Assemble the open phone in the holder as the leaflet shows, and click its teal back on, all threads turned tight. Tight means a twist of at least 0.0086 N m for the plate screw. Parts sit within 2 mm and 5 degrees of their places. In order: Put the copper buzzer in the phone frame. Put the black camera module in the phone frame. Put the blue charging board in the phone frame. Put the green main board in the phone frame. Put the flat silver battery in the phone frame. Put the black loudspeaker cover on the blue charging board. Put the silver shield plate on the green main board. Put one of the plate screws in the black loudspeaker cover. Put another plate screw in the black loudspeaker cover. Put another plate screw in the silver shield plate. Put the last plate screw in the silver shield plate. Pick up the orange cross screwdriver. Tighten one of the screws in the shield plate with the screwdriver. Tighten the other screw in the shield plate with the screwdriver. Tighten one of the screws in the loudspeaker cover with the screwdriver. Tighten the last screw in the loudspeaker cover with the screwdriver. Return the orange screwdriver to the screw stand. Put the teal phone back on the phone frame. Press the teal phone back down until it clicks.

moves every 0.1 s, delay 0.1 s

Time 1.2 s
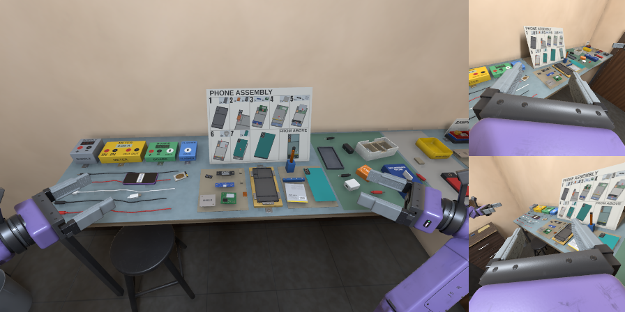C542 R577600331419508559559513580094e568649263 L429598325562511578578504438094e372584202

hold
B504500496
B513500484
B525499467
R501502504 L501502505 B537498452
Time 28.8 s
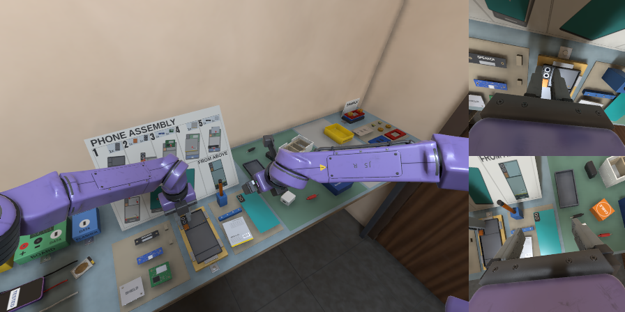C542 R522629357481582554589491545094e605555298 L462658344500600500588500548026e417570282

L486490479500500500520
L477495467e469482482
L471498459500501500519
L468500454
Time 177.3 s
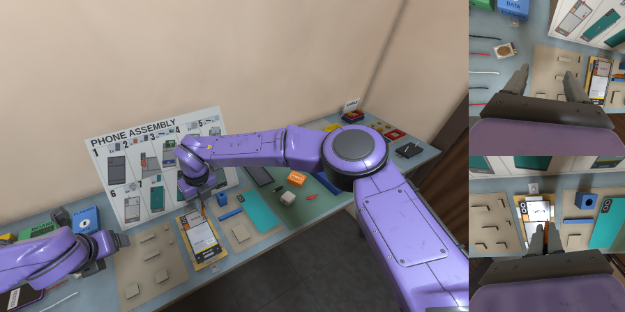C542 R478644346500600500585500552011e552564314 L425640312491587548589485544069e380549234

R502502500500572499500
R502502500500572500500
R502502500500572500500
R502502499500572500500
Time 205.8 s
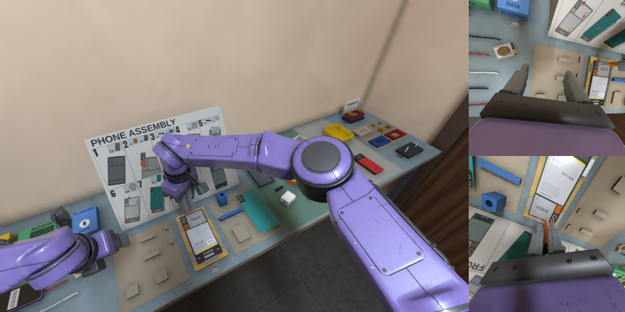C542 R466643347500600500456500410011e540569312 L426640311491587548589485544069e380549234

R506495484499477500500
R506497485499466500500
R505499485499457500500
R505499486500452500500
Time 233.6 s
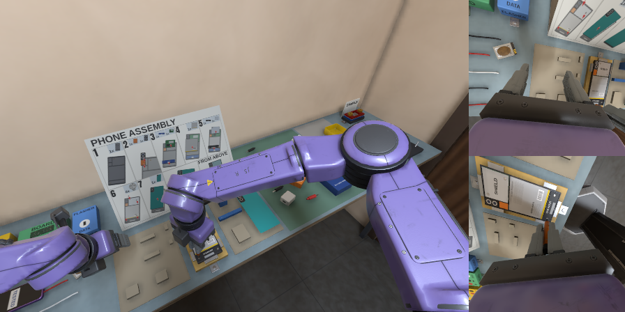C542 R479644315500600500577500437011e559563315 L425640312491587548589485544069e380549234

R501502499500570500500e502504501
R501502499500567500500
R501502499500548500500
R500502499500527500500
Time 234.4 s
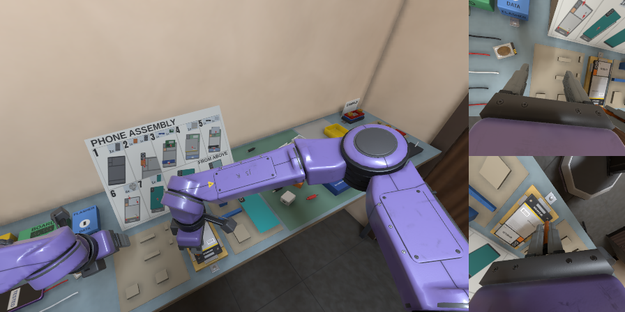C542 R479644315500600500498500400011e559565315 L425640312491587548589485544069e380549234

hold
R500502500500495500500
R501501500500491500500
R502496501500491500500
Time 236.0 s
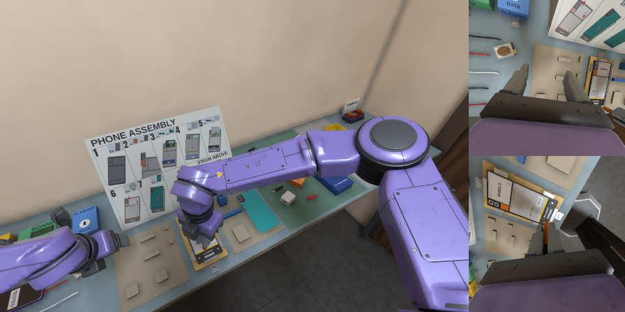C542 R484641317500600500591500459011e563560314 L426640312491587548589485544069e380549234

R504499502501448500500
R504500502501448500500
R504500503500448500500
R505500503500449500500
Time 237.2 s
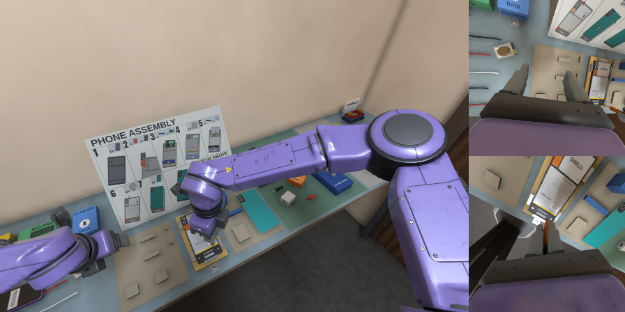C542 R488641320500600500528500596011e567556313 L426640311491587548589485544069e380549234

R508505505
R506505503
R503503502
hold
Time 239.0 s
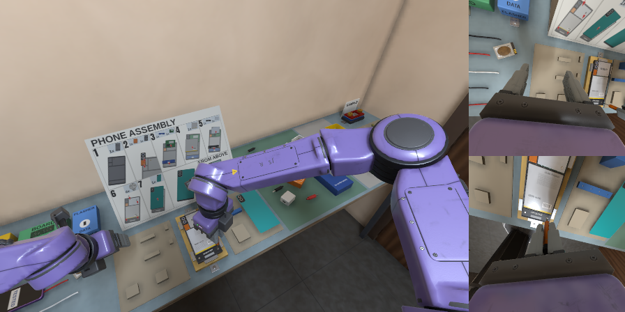C542 R491644322500600500565500576011e569559314 L425640312491587548589485544069e380549234

R502503501500568499500
R502503500500569499500
R502503500500569500500
R502503500500569500500
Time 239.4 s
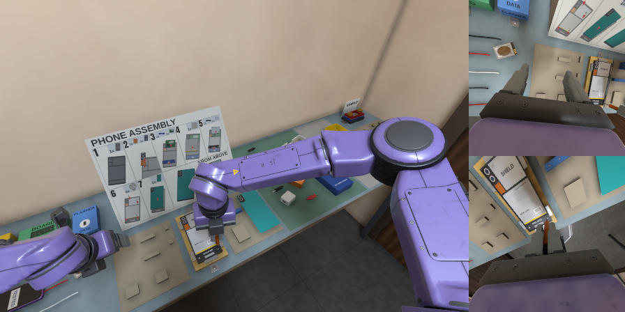C542 R491644322500600500600500509011e570561314 L426640312491587548589485544069e380549234

R502503499500568500500
R502503499499568500500
R502503499499569500500
R501503499499569500500
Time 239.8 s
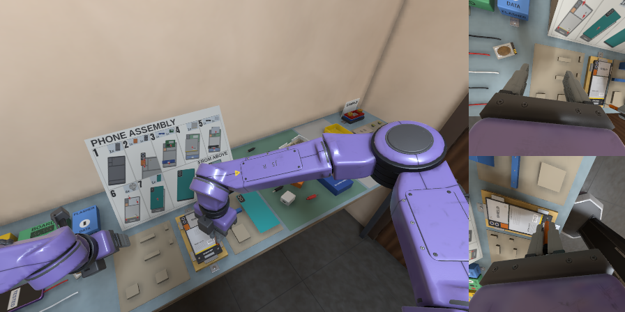C542 R492644322500600500577500437011e571563314 L425640312491587548589485544069e380549234

R501503498500569500500e502505501
R501503498500565500500
R500503499500547500500
hold
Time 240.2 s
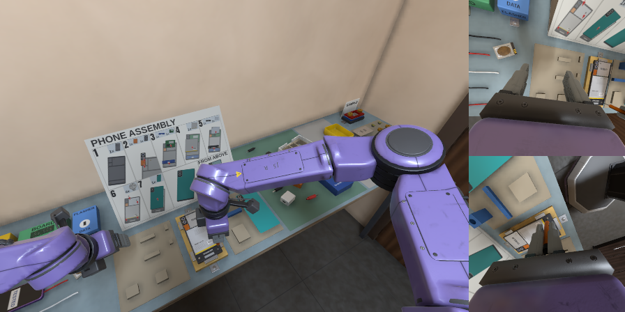C542 R492644322500600501503501400011e572565315 L425640312491587548589485544069e380549234

R500503500499510500500
hold
hold
hold
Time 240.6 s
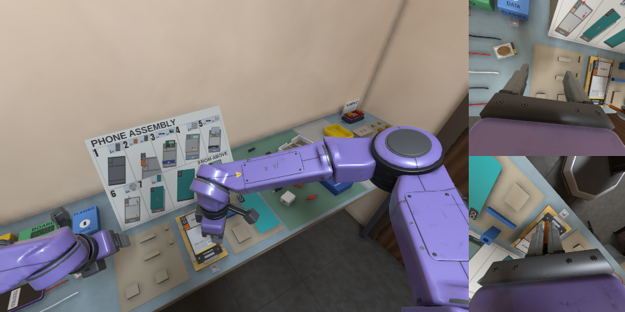C542 R492644322500600500488500401011e572565315 L425640312491587548589485544069e380549234

R500500500
R500499500500496500500
R500498500500477500500
R500498501500456500500
R500499501500439500500
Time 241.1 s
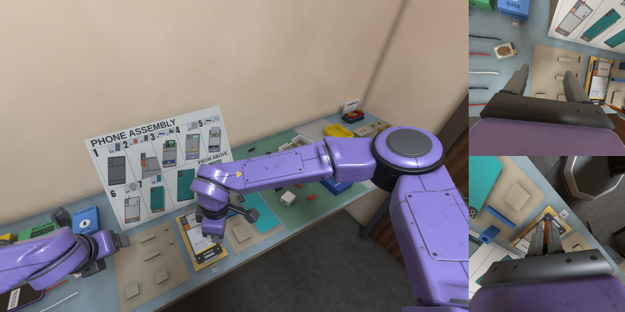C542 R492644321500600500494500400011e572565314 L426640311491587548589485544069e380549234

R500500501500432500500
R499500501500430500500
R499499501500429500500
R499500501500429500500
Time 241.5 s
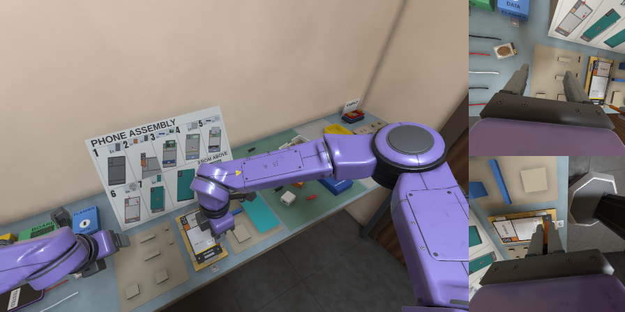C542 R492644322500600500562500421011e571563314 L426640312491587548589485544069e380549234

R499500501500429500500
R498500501500429500500
R498499500500429500500
R498500500500429500500
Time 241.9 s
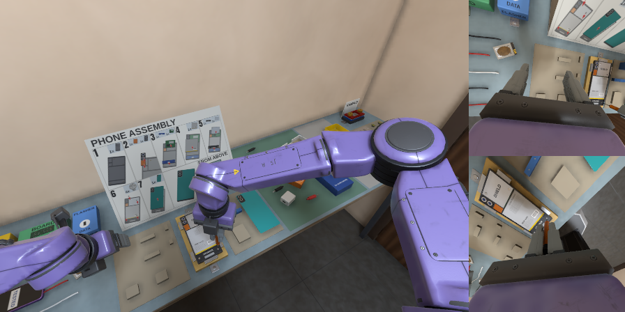C542 R492644322500600500600500491011e570560314 L425640312491587548589485544069e380549234

R499500499500429501500
R499500499500429501500
R499500498500429500500
R499500498500429500500
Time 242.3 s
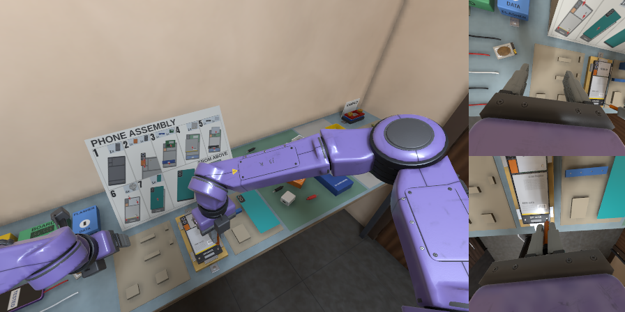C542 R491644322500600500575500566011e569559313 L426640312491587548589485544069e380549234

R499500498500429500500
R500500499500429500500
R500499499500429500500
R501499499500429500500
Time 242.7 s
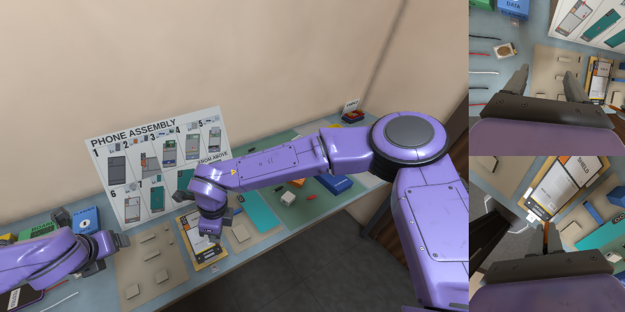C542 R491644321500600500504500600011e568557313 L426640312491587548589485544069e380549234

R501500498500429500500
R501500498500428500500
R501500498500428500500
R501500499500429500500
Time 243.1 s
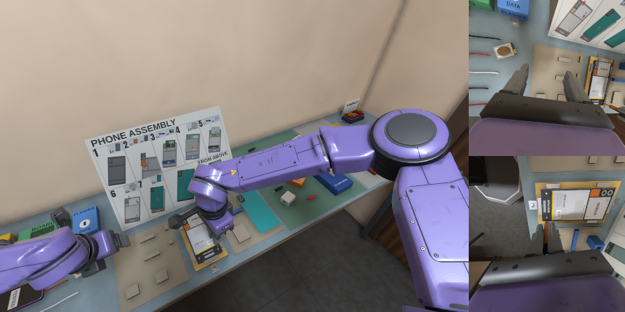C542 R491644321500600500430500572011e568556313 L426640312491587548589485544069e380549234

R502500499500429500500
R502500500500429500500
R502500500500429500500
R502500501500429500500
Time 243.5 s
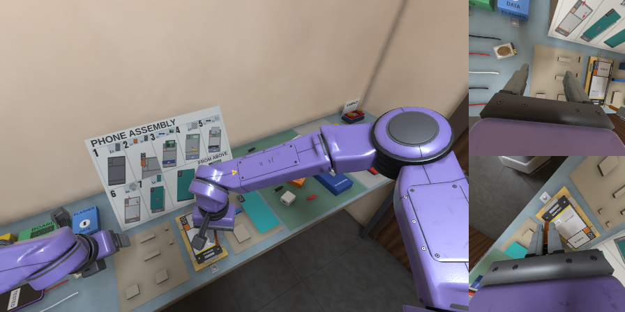C542 R491644321500600500400500498011e568555312 L426640312491587548589485544069e380549234

R501500501500432499500
R501502501500451499500
R500503500500477500500
R500503499500512500500
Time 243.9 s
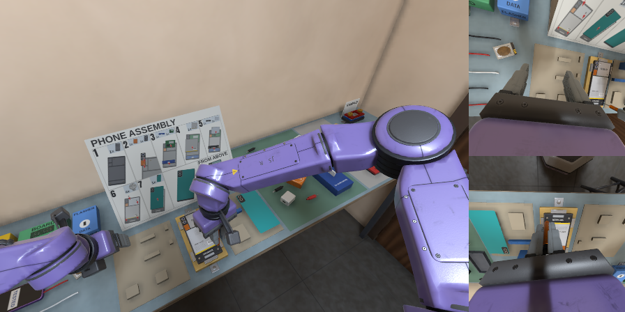C542 R492644321500600500428500430011e568554312 L425640312491587548589485544069e380549234

R499503499500541500500
R499502499500561500500
R499502499500569500500
R499502500500572500500
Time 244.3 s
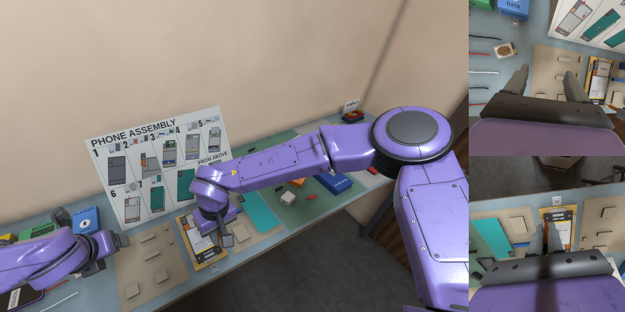C542 R492644321500600500407500463011e568555313 L425640312491587548589485544069e380549234

R499502500500572500500
R499502501500572500500
R499502501500572500500
R499502501500572500500
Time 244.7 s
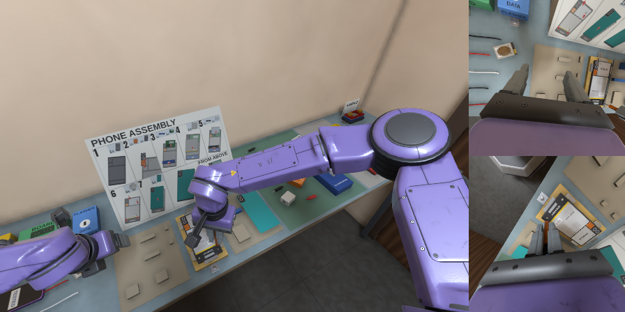C542 R491644321500600500405500532011e568556313 L426640312491587548589485544069e380549234

R499502501500573500500
R500502502500573500500
R500502502500573500500
R500502502500572500500e501503501
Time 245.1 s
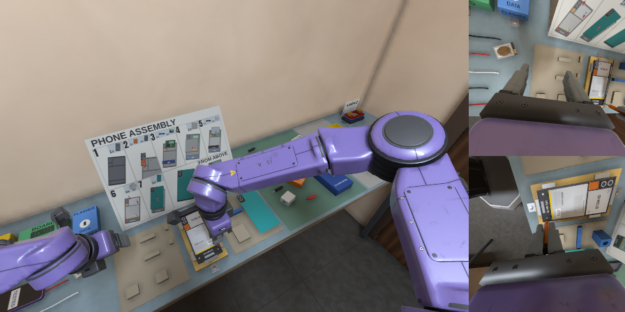C542 R491644321501600500458500591011e568558313 L425640312491587548589485544069e380549234

R501502502500572500500
R501502502501572500500
R501502501501573500500
R502502501500573500500
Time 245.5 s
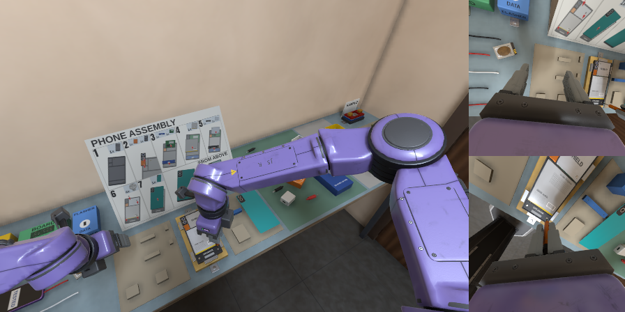C542 R491644322500600500546500589011e568559314 L425640312491587548589485544069e380549234

R502502501500573500500
R502502501500572500500
R502502501500572500500
R502502500500572500500
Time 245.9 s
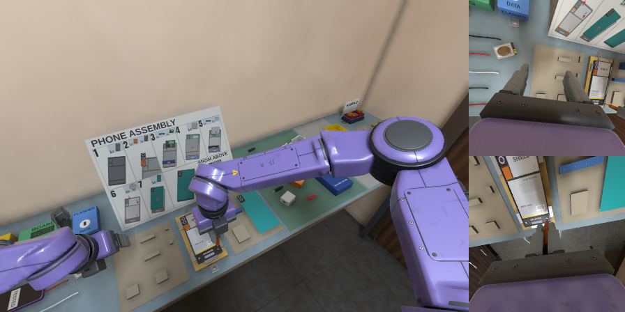C542 R491644322500600500593500536011e570560314 L425640312491587548589485544069e380549234

R502502500500572500500
R502502500500573500500
R502502500500573500500
R502502499500573500500
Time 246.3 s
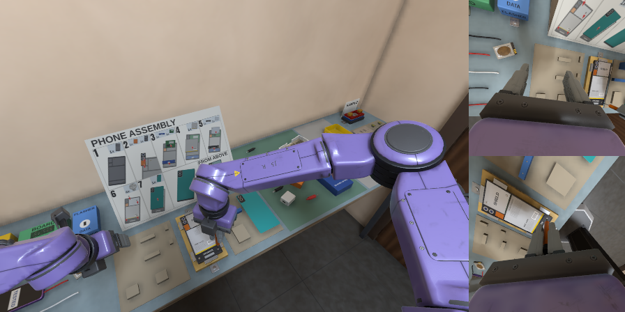C542 R492644322500600500591500458011e571562314 L425640312491587548589485544069e380549234

R501502499500572500500
R501502499500572500500
R501502499499569500500
R501502499500550500500
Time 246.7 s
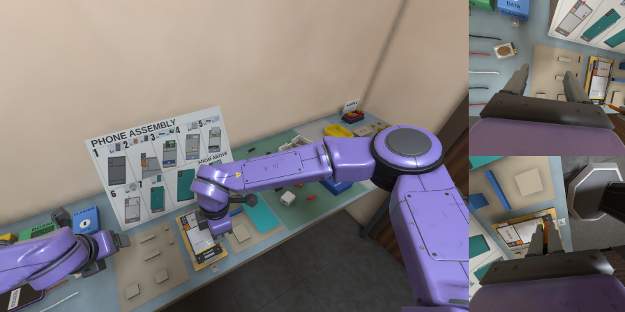C542 R492644322500600500531500405011e572565315 L425640312491587548589485544069e380549234

R501502500500528500500
hold
hold
R500502500
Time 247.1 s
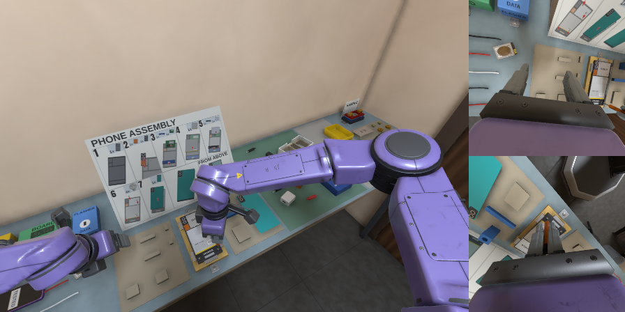C542 R492644322500600500489500401011e573567315 L426640312491587548589485544069e380549234

hold
R500501500
R500499500
R501498500500489500500
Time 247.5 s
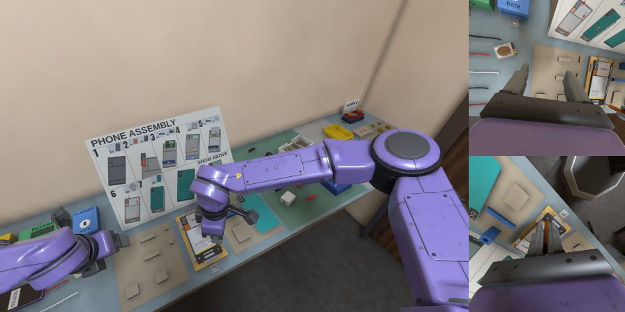C542 R492644321500600500488500401011e572567315 L425640312491587548589485544069e380549234

R501498501500467500500
R500498501500447500500
R500499501500435500500
R499500502500430500500
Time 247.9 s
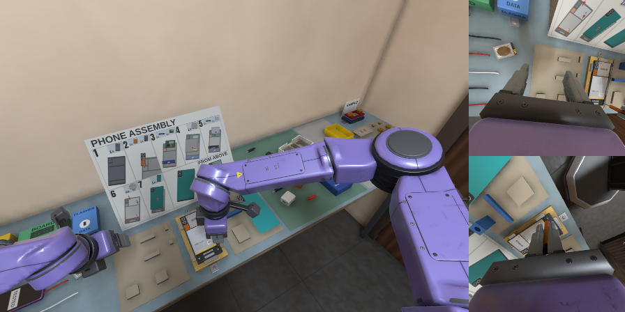C542 R492644321500600500517500401011e572565315 L425640311491587548589485544069e380549234

R499500502500429500500
R499500501500429500500
R499499501500429500500
R498500500500429500500
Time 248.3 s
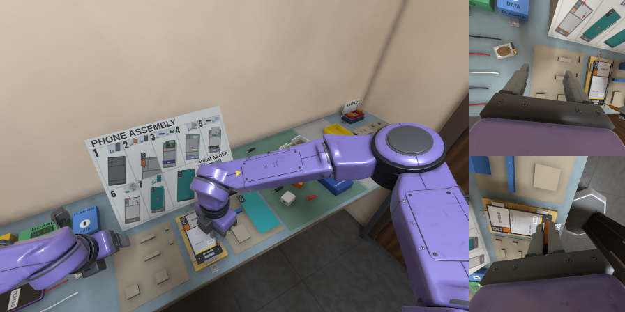C542 R492644322500600500583500444011e571563314 L426640311491587548589485544069e380549234

R498500500500429500500
R498500500500429500500
R499499500500429500500
R499500499500429500500
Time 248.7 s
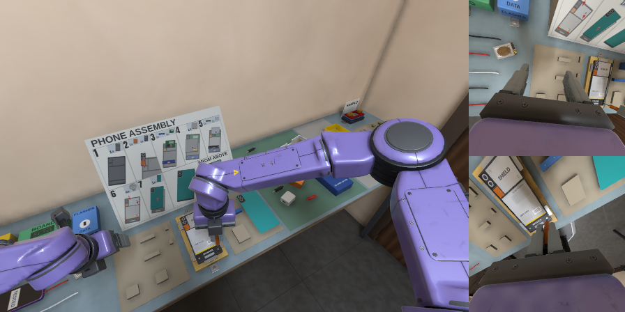C542 R491644322500600500598500521011e570561314 L426640312491587548589485544069e380549234

R499500499500429500500
R499500499500429500500
R499500499500429500500
R499500498500429500500
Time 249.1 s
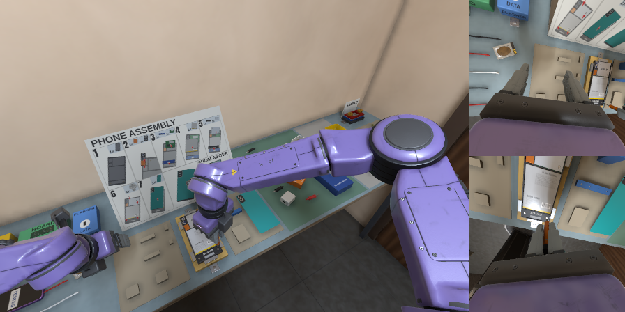C542 R491644322500600500552500585011e569559313 L425640312491587548589485544069e380549234

R500500498500428500500
R500500498500428500500
R501500498500429500500
R501500498500429500500
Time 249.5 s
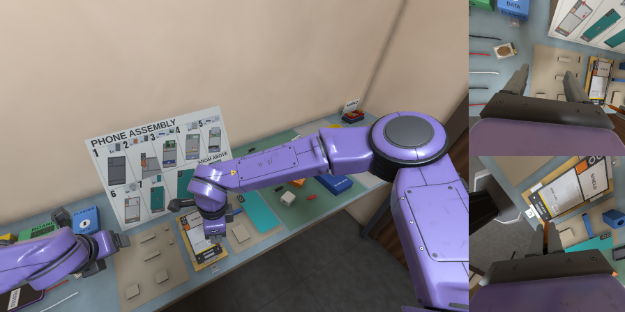C542 R491644321500600500464500593011e568557313 L425640312491587548589485544069e380549234

R501500499500429500500
R502500499500429500500
R502500499500429500500
R502499499500429500500
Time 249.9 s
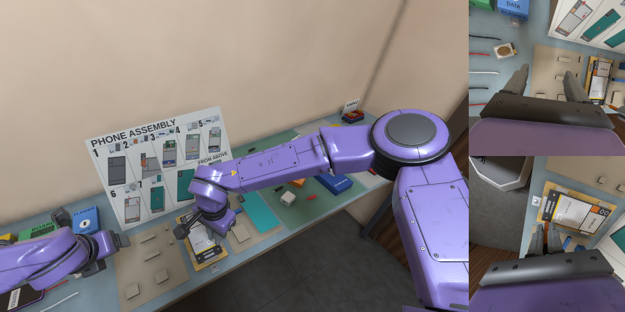C542 R491644321500600500412500547011e568556313 L426640312491587548589485544069e380549234

R502499500500429499500
R501499501500429499500
R501500501500429499500
R501501501500441500500
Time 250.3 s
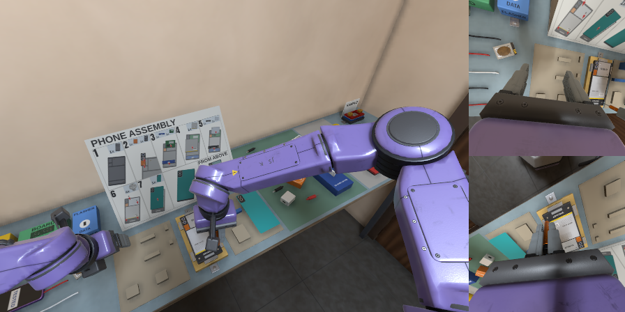C542 R492644321500600500405500468011e568555312 L425640312491587548589485544069e380549234

R501503500500462500500
R501504500500494500500
R500503499500528500500
R499502499500553500500
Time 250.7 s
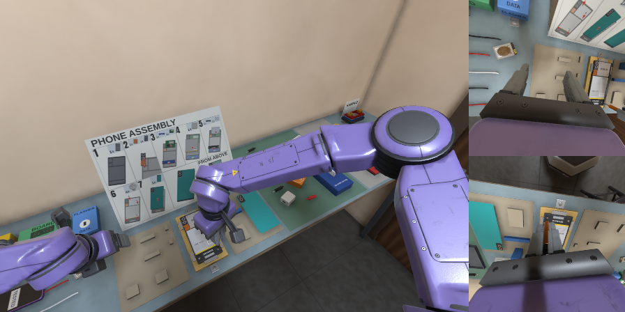C542 R492644321500600500432500427011e568555312 L425640312491587548589485544069e380549234

R499502499500566500500
R499502500500570500500
R499502500500571500500
R499502500500572500500
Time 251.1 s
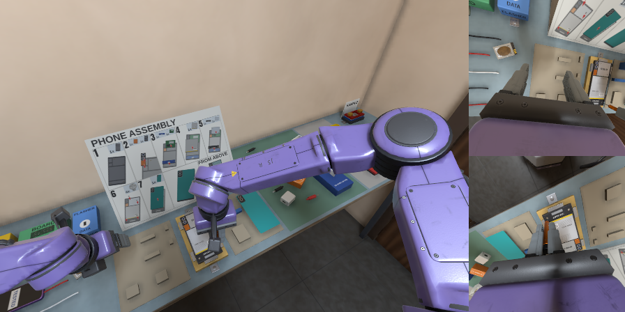C542 R492645321500600500402500482011e568556313 L426640312491587548589485544069e380549234

R499502501500572500500
R499502501500572501500
R499502502500572501500
R499502502500572500500e500501500
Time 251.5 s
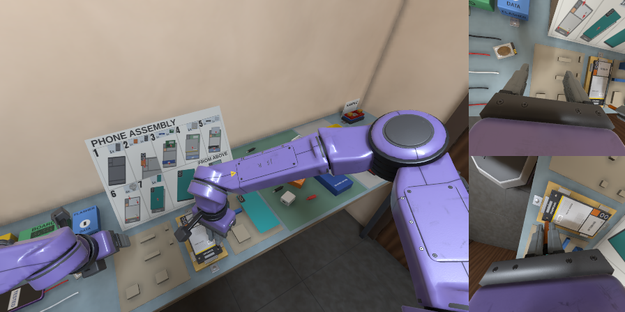C542 R491645321500600500419500559011e568557313 L426640312491587548589485544069e380549234

R499502502500572500500
R500502502500572500500
R500502502500572500500
R501502502500572500500
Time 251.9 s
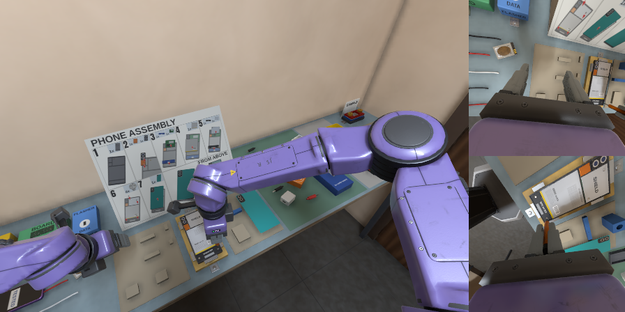C542 R491644322500600500488500599011e568557313 L426640312491587548589485544069e380549234

R501502502500572500500
R501502502500572500500
R502502501500573500500
R502502501500573500500
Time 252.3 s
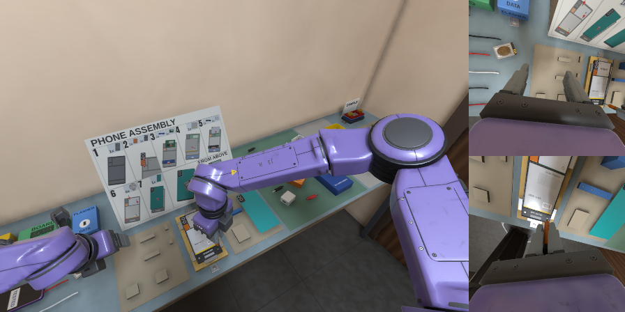C542 R491644322500600500563500577011e569559314 L425640312491587548589485544069e380549234

R502502501500572500500
R502502500500572500500
R502502500500572500500
R502502500500572500500
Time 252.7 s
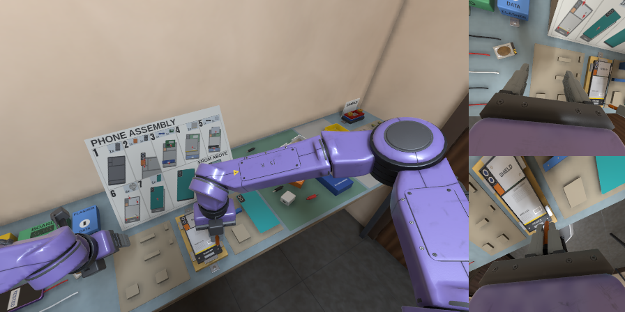C542 R491644322500600500600500507011e570561314 L425640312491587548589485544069e380549234

R502502500500572500500
R502502499500572500500
R501502499500572500500
R501502499499572500500
